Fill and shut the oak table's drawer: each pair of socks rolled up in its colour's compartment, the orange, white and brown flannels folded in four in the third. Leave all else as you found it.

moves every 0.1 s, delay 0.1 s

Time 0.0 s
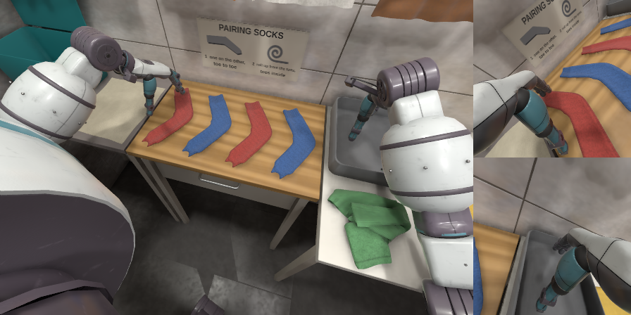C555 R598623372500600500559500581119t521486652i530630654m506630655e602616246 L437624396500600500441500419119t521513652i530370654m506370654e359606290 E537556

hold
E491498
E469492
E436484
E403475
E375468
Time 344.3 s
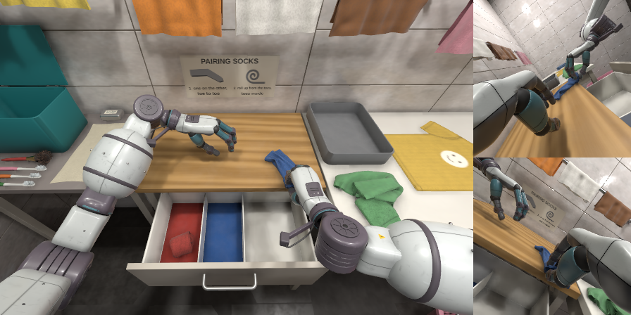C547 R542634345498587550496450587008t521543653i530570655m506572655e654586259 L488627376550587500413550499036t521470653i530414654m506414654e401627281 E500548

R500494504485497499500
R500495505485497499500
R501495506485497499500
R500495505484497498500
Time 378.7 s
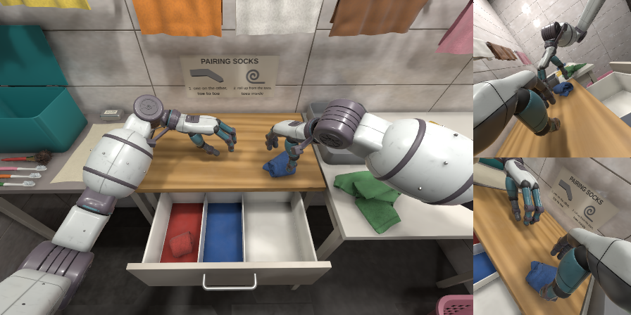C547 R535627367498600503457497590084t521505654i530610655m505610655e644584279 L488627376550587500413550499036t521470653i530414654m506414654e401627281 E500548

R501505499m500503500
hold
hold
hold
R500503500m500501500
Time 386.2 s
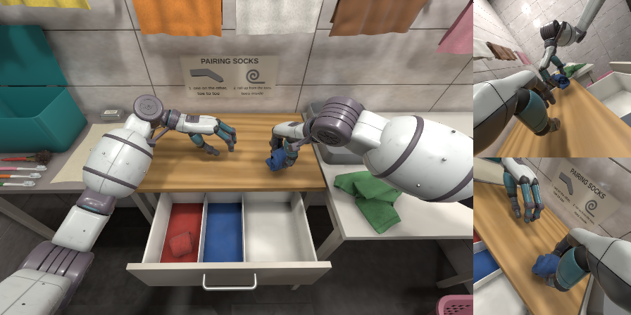C547 R535626366499600500459500591022t522534653i530576655m506575655e644584280 L488627376550587500413550499036t521470653i530414654m506414654e401627281 E500548

Rt500502500i500498500
Rm500499500
Ri500498499
Rt500503499i500498499m500498499
hold
Ri500498500
Rm500499500
hold
R499500499
R495500496499501499500
R490500492
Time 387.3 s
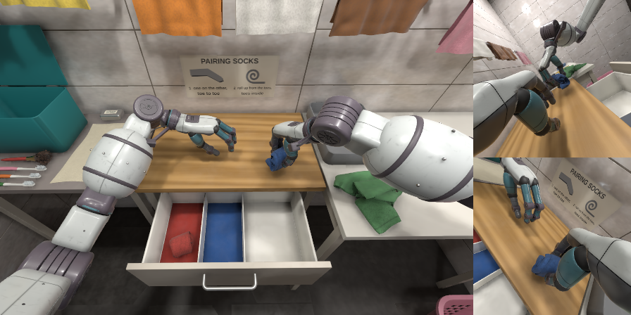C547 R534626366500600499459501591018t522536653i530574655m506574654e643584281 L488627376550587500413550499036t521470653i530414654m506414654e401627281 E500548

R483499486499502499500
R478499482499503499500
R475498479498503499500
R475499479498503499500e486507513
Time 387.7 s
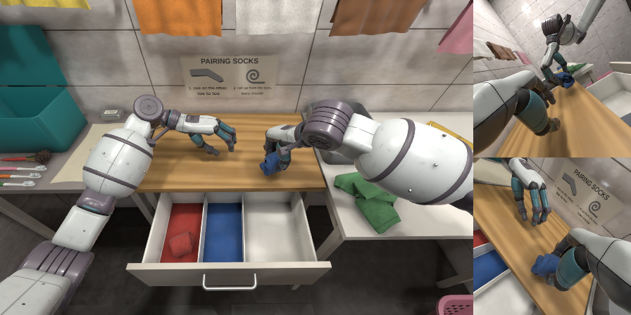C547 R528625360501600498462502592018t522536653i530574655m506574654e639587284 L488627376550587500413550499036t521470653i530414654m506414654e401627281 E500548

R474499479498503499500
R475499479498503499500
R475499479498503500500
R474499479498502500500
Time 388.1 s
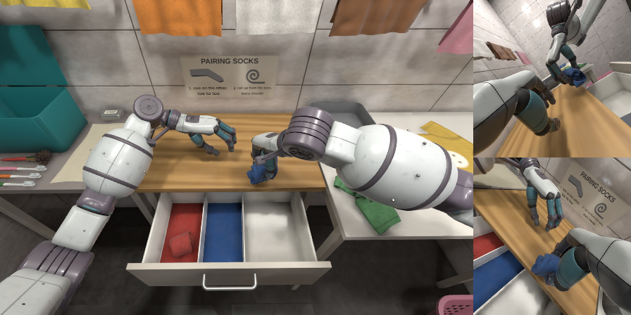C547 R517625350501600495466505594018t522536653i530574655m506574654e632591289 L488627376550587500413550499036t521470653i530414654m506414654e401627281 E500548

R475501480498502499500
R475504480497502499500
R475507480497503499500
R476509480497503499500e476511512
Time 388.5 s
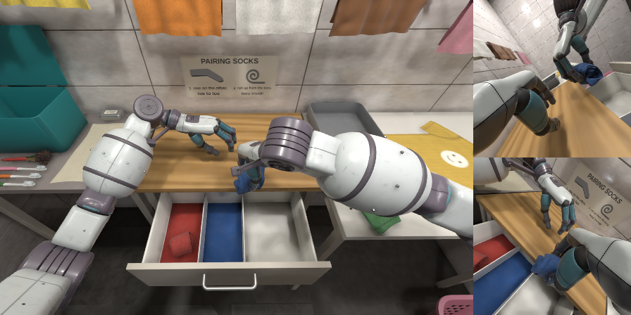C547 R505626341502600491470509595018t522536653i530574655m506574654e622597294 L488627376550587500413550499036t521470653i530414654m506414654e401627281 E500548

R476510480497502499500
R476510481497502499500
R476511480497502499500
R477511481497502499500
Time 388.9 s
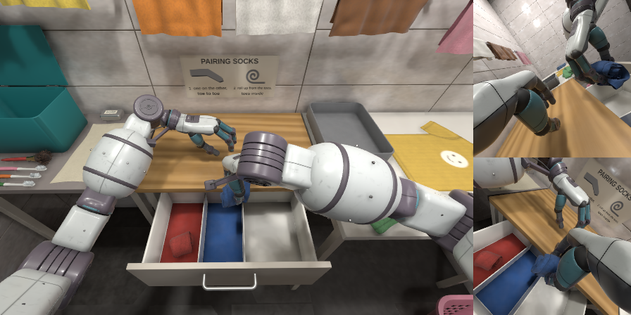C547 R495631332503599487474513596018t522536653i530574655m506574654e612603298 L488627376550587500413550499036t521470653i530414654m506414654e401627281 E500548

R480509484497502499500
R485507489
R492503494
hold
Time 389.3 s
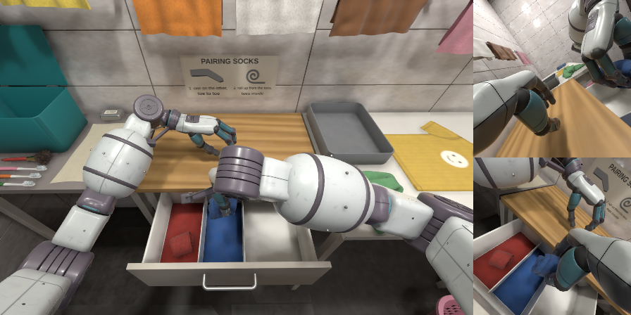C547 R489634327504599485475516596018t522536653i530574655m506574654e605607300 L488627376550587500413550499036t521470653i530414654m506414654e401627281 E500548

hold
hold
Re501496502
Re504488507
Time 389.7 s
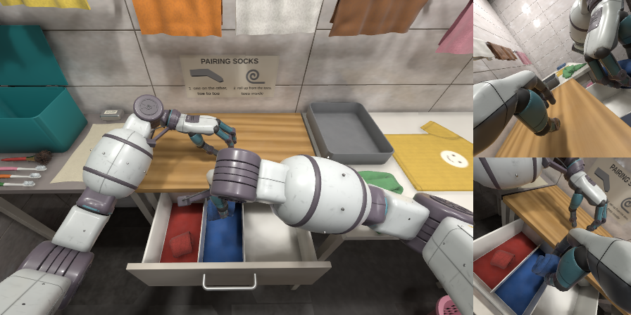C547 R489634327504599485475516596018t522536653i530574655m506574654e605606300 L488627376550587500413550499036t521470653i530414654m506414654e401627281 E500548

Re506479512
Re507475515
R500500500e507473515
Re506473514
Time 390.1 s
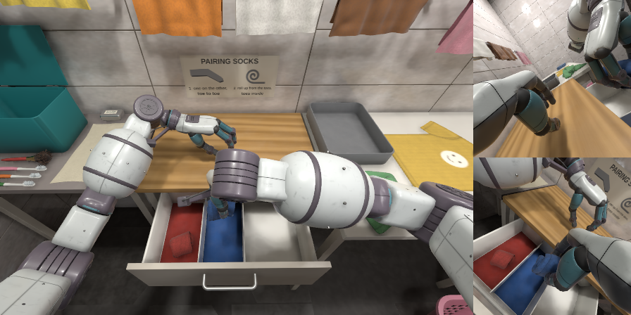C547 R489634327504599485475516596018t522536653i530574655m506574654e608597305 L488627376550587500413550499036t521470653i530414654m506414654e401627281 E500548

Re505472513
Re503480510
hold
hold
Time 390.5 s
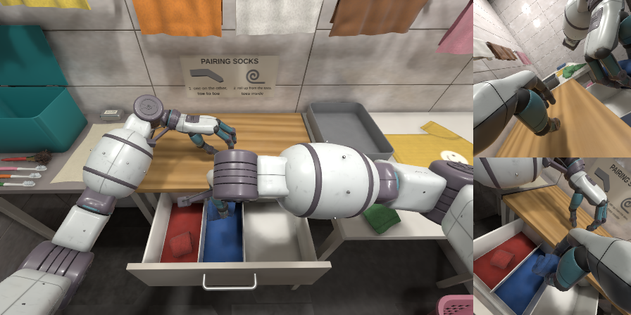C547 R489634327504599485476516596018t522536653i530574655m506574654e609589309 L488627376550587500414550499036t521470653i530414654m506414654e401627281 E500548

hold
hold
R500501500
R499509498499500500500
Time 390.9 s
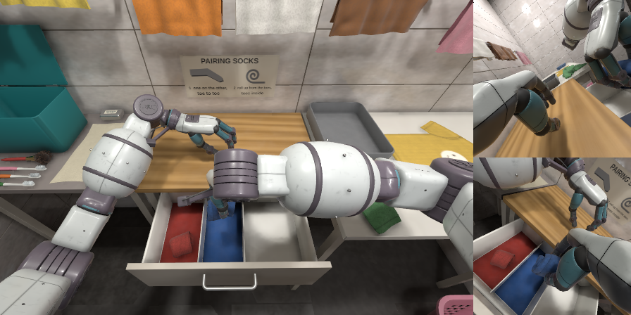C547 R489634327504599485476516596018t522536653i530574655m506574654e609589309 L488627376550587500413550499036t521470653i530414654m506414654e401627281 E500548

R498519496
R497531494e498513493
R497538494499501500500e498516491
R497543494e498519489
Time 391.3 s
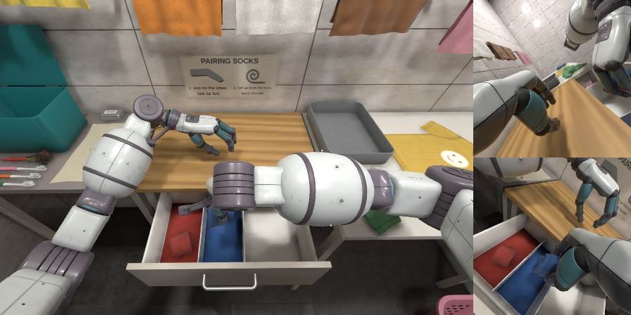C547 R488645325504598483476517596017t522536653i530574655m506574654e608594307 L488627376550587500413550499036t521470653i530414654m506414654e401627281 E500548

R498544496e499519487
R499544497e500518487
R500544498500500500500e500517487
R501545499e499517488
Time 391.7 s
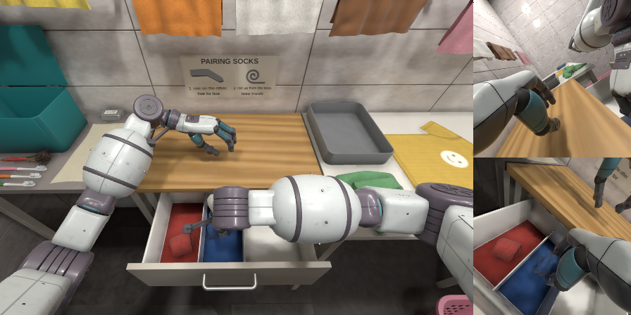C547 R487664323504598482476518595017t522536653i530574655m506574654e608602302 L488627376550587500413550499036t521470653i530414654m506414654e401627281 E500548

R500543500e499516488
R500536499e499513490
R500525499
R500513499
